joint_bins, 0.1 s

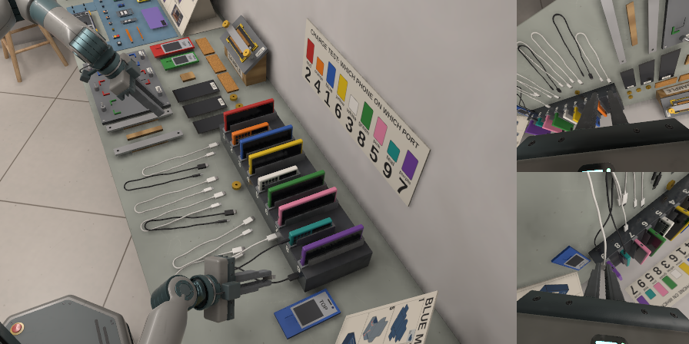R joints 60 65 -81 123 -164 50 -57, 663 -306 125, 81 16 -56, 31 69 65, 11. L joints 90 62 -91 131 -117 71 -121, 585 266 212, 51 -14 -85, 25 97 0, 24. Torso joints 742. Base. Camera 435 -801 1122, 26 60 -75, 92 -40 0

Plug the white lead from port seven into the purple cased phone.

116 132 140 118 135 94 123 0 128 128 128 128 128 128 128 48 128 128 128 128
